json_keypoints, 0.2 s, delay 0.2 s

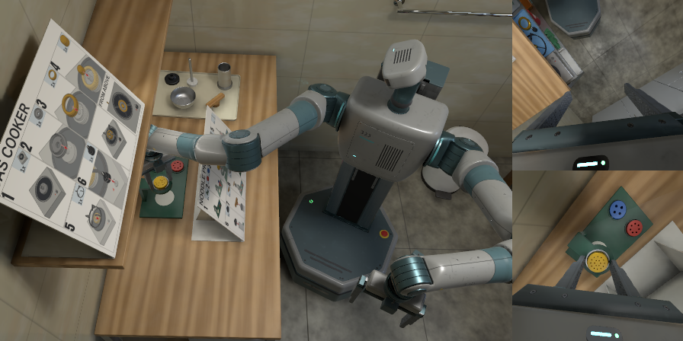R 486 -652 134, 0 0 -100, -87 49 0, 61. L 646 161 347, 0 0 -100, 0 100 0, 128. Base. Camera 1101 -14 1505, -50 -22 -84, -45 89 4
{"right": {"points": [485.9, -651.9, 253.8, 521.1, -672.3, 133.8, 450.0, -632.6, 133.7]}, "left": {"points": [645.8, 160.7, 467.1, 645.6, 234.7, 347.1, 645.7, 86.7, 347.1]}, "base": [0.0, 0.0, 0.000]}

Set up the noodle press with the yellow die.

{"right": {"points": [445.2, -657.7, 302.5, 485.6, -680.4, 182.6, 405.1, -635.9, 182.4]}, "left": {"points": [645.8, 160.9, 467.0, 645.7, 234.8, 347.0, 645.7, 86.8, 347.1]}, "base": [0.0, 0.1, 0.000]}
